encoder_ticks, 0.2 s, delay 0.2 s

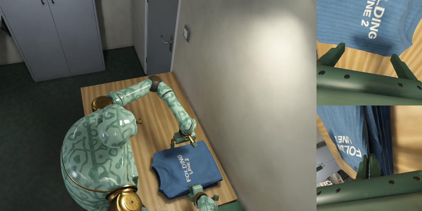R joints 63 51 -91 98 122 -46 36, 419 -130 97, 0 71 -70, -1 -70 -71, 4. L joints 94 26 -103 101 115 -93 14, 438 87 191, 0 0 -100, -100 -1 0, 110. Torso joints 411. Base. Camera 37 -512 1381, 23 59 -77, 95 -30 5
2765,2631,1016,3162,3439,1529,2456,4,3112,2341,881,3193,3358,995,2202,110,411,0,0,2048

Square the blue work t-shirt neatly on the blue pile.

2759,2631,1018,3157,3443,1528,2447,5,3113,2341,881,3193,3358,995,2202,110,411,0,0,2048
